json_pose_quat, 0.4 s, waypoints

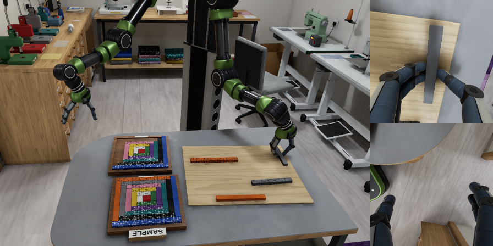R 685 -98 97, 20 2 -98, 96 -22 19, 126, tips 0 -75 146, 12 74 147, -12 74 147. L 151 679 28, 0 0 -100, -74 68 0, 18, tips 0 18 146, 12 -17 147, -12 -17 147. Base. Camera 1271 1047 828, -65 -55 -52, -67 75 4
{"right": {"position": [0.685, -0.098, 0.097], "rotation": [0.055, 0.776, 0.622, 0.087], "gripper": 0.126, "thumb": [0.000, -0.075, 0.146], "index": [0.012, 0.074, 0.147], "middle": [-0.012, 0.074, 0.147]}, "left": {"position": [0.151, 0.679, 0.028], "rotation": [0.001, -0.401, 0.916, -0.001], "gripper": 0.018, "thumb": [0.000, 0.018, 0.146], "index": [0.012, -0.017, 0.147], "middle": [-0.012, -0.017, 0.147]}, "base": [0.000, 0.000, 0.000]}

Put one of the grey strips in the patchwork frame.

{"left": {"gripper": 0.000, "thumb": [0.000, 0.007, 0.142], "index": [0.012, -0.009, 0.145], "middle": [-0.012, -0.008, 0.144]}}
